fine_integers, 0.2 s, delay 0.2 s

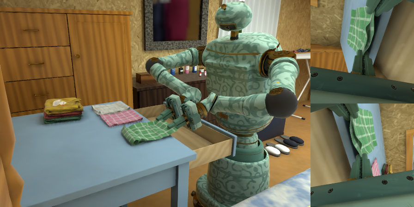R 564 11 845, 93 11 -35, 35 -1 94, 3. L 568 106 844, 93 -11 -36, -36 0 -93, 3. Base. Camera 1045 801 1204, -48 -82 -30, -86 51 -1
56359,1137,84489,14418,15388,11190,269,56774,10603,84387,-14331,15554,-11109,270,0,0,0

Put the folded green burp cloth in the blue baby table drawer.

56941,1322,89695,15852,16685,10036,0,57276,10780,89477,-15723,16799,-9929,0,19,11,-1
